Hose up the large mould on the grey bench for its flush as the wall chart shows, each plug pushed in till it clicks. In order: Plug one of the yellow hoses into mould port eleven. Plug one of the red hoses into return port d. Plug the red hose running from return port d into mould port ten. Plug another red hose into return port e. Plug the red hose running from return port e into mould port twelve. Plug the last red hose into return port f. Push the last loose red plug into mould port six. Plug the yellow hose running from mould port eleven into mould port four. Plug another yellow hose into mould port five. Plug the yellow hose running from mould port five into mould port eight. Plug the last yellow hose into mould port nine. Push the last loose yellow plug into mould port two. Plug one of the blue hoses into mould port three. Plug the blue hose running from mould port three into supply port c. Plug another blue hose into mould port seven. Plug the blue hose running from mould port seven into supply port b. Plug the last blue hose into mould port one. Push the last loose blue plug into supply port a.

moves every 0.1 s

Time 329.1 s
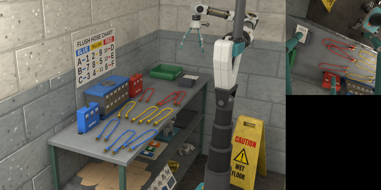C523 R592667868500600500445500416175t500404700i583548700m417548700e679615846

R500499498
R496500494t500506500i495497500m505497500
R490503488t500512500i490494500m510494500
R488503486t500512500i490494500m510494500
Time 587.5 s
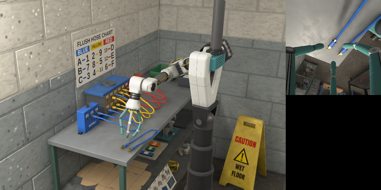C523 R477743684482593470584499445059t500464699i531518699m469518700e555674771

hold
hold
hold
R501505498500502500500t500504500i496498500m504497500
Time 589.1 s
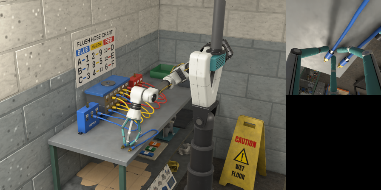C523 R477758684479593471579498438022t500480699i512510698m486508700e558682767

R499505499t500504500i500498502m504497500
Rt500504500i501498502m504497500
Rt500499500i501498502m500500499
Ri501498502m500499499
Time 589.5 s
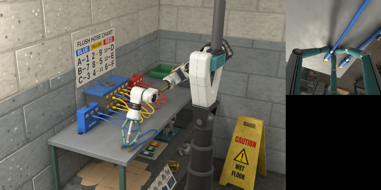C523 R477758684479593471579498438016t500482699i508507697m488508700e558682767

Ri501498502
Ri501498502m500499500
Ri500498502
Ri500498502
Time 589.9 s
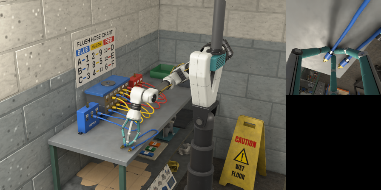C523 R477758684479593471579498438014t500482699i505505698m487508699e558682767

Ri500497502
Ri499497501
Rt500505499i496495498m508495497
Rt500519493i479485488m526485488
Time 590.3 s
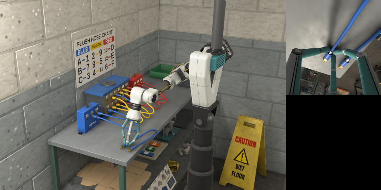C523 R477759684479593471579499438009t500483698i502503698m490506698e558682767

Rt500533485i464477475m540477476
Rt500537483i459474471m542475473
R500500499500501500500i460475471
R493492503500505499500
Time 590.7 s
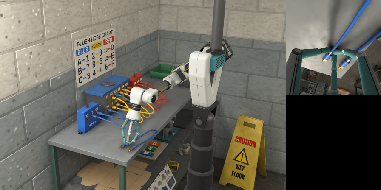C523 R477759684479593471579499438003t500486697i501502697m496505696e558682767

R484482508500510498500m537476476
R470468514500518497500t500531487i463477475m534477479
R461458520500524497500t500524491i471482483m526483486
R458452527500528497500i472482483
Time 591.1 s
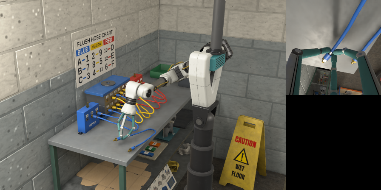C523 R467750689476594475564496424003t500485697i501502697m496505696e555679766

R459450534500530497500t500524491m526483486
R465451543500531497500
R473454551500531498500
R482458559500530499500
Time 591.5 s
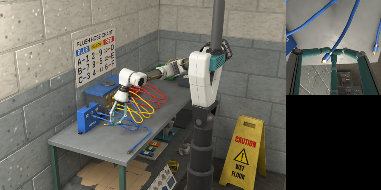C523 R456735704472595484535494406003t500485697i501502697m496505696e551673768

R489461563499528499500t500526490i469481481m528482484
R493462564499526500500t500530488i465478477m532479481
R496461562499525500500t500533485i461476473m536477477
R499459557499524501500t500535484i459475471m538476475e516478521
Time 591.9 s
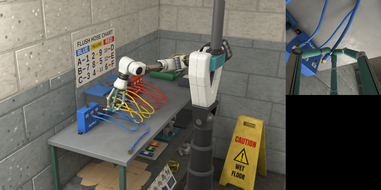C523 R453722726468594491506493400003t500485697i501502697m496505696e555667775

R503459553499523501500
R508472560498524502500
R512489569498526502500m537476476
R515506577497527502500
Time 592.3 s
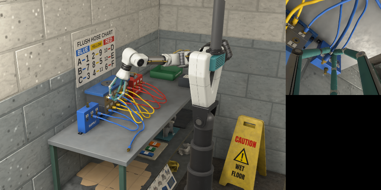C523 R456715746465594498479490403003t500485697i501502697m496504696e563663781

R515518576497527503500
R512532560498522503500
R507541540499516502500
R498537523
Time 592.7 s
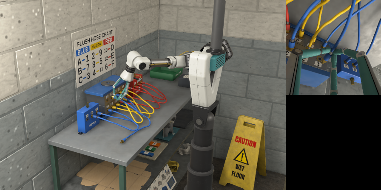C523 R459725766463593504458486410003t500485697i501502697m496505696e574666784

R492527513
R491514506t500528489i467479479m530480483
Rt500524491i471482483m525483487
hold
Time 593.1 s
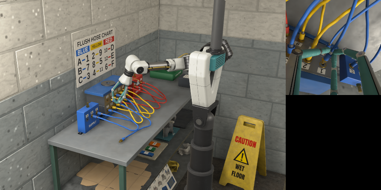C523 R457730769463593505456487411003t500485697i502502698m496505696e574668782

hold
hold
R497500498
R494501498
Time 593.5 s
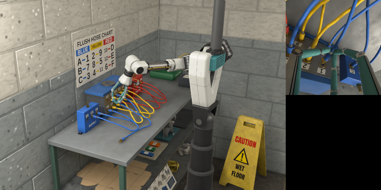C523 R456731768463593505456487411003t500485697i502502698m496505696e573669782

R492501499
R491501499
R492501499
R493501499
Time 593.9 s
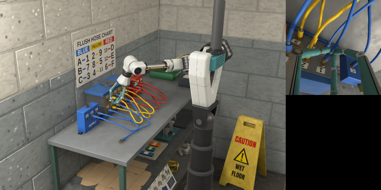C523 R453731769463593505456487411003t500485697i502502698m496505696e571669781

R494502500
R495502500
R496501500
R496500500
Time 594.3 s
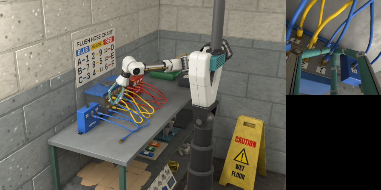C523 R452732769463593505456487411003t500485697i502502698m496505696e569669781

R496497502499499499500
R495495503498497497500m525483486
R494492505497496495500t500528489i466480479m529480483
R494491505497496494500t500532486i462477474m533478479
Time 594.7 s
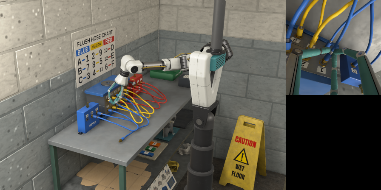C523 R451732770466594501458486410003t500485697i502502698m497505696e567668780

R494492504498497496500t500535484i458475471m537476476
hold
hold
R498496500
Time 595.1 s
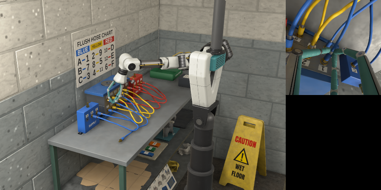C523 R451731771469595499459486410003t500485697i502502698m497505696e564666780

hold
hold
R497495500
R496493501
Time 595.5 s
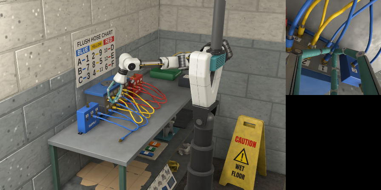C523 R451731771469595499459486410003t500485697i502502698m497505696e564666780

R494493501
R492494502
R490494503
R488494504
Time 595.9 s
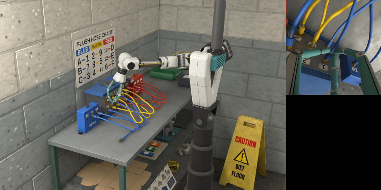C523 R450730771470595499459486410003t500485697i503502698m498505695e563665780

R486494505
R485494505
hold
R488494503i457475470
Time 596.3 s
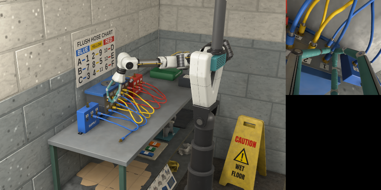C523 R449730772471596499459486410003t500486697i504502698m499505695e561665779

hold
hold
hold
R494495501t500530487i462478474m529479480
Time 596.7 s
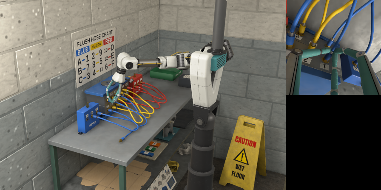C523 R449730772471596499458486410003t500486697i504502698m499505695e561665779

R498497499t500511496i486492490m507491494
R501498498t500488502i516509500m480507503
R503499497t500480502i527516501m471513504
R504498497t500477503i531517502
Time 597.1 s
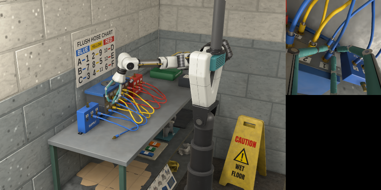C523 R449730772469595499459486410027t500476698i515509698m486509697e562666779

R507497496500499500500i518511501m483509502
R506488497t500497500i504503500m484507502
R506479496500499500500t500502500m486505502
R507467491501494499500i498498501m488503501
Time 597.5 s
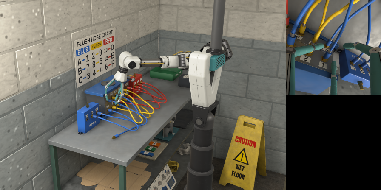C523 R451727770469595499460486409060t500464699i531519699m469519700e565665781

R508461484501487499500e501480509
R512467468502476498500m499500500
R516479451503468498500m505498500
R519490438503462498500m506498500
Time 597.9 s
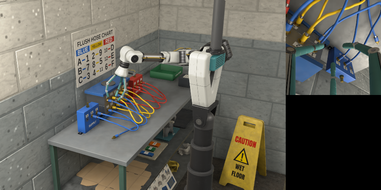C523 R455718760471596494485489402061t500464700i531517700m466519700e565660783

R521496431503460499500
R521500429502458499500
R522502428501458500500
R521502429500458501500
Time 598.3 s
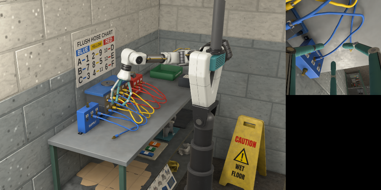C523 R462718737477596484530492405059t500464700i531517700m468518700e563660782

R522502429500459503500
R521503429500459504500
R521507430499459505500
R519519436498460505500
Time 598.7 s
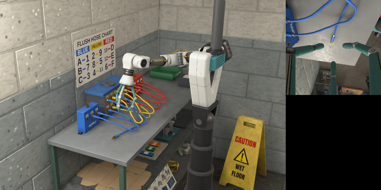C523 R468720714482595475570494428059t500464700i531517700m468518700e559662779

R516532445498463506500
R511546463498471505500
R506554478498478505500
R503552490499486503500
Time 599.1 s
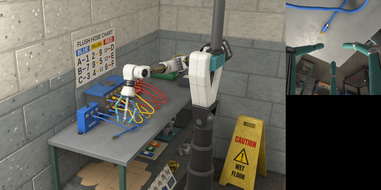C523 R472734702486594468589497454059t500464700i531517700m468518700e558669775

R501544496499490503500
R501528498
hold
R501505499
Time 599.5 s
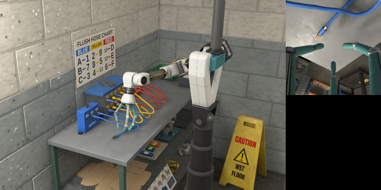C523 R472743701487593466592498460059t500464700i531517700m468518700e560673774

hold
hold
hold
R498501501500502500500t500503500i497499500m503498500
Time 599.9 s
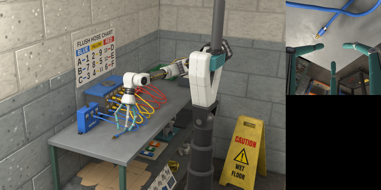C523 R472744701487593466592499460059t500464700i531517700m469518700e560674774

R495504504500504500500t500509500i492496500m508495500
R490508509500508500500t500512500i489494500m511494500
R486512513500512500500t500512500i489494500m511494500
R484514516500514500500t500504499i494497498m506497498
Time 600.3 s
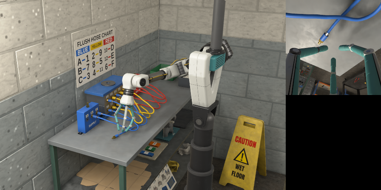C523 R468747705484593467588498452032t500478700i519511700m480511700e560675773

R484515517500515500500t500517495i479488492m521488492
R487513515500513500500t500504500i497498500m503498500
R489511511500510500500t500510498i488493497m512493497
R493513506t500494503i508505504m492505504
